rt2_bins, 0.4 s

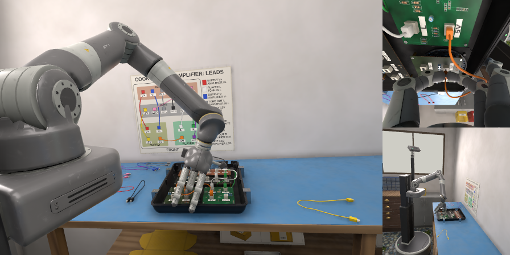R 487 -26 54, -16 33 -93, -93 -38 3, 1, tips 0 -14 158, 30 95 176, 0 10 161, -30 94 177. Base. Camera -128 -424 437, 85 50 -19, 49 -87 -8

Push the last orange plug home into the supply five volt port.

0 128 128 128 108 120 129 255 128 128 128 128 128 128 128 128 127 128 128 128 128 128 128
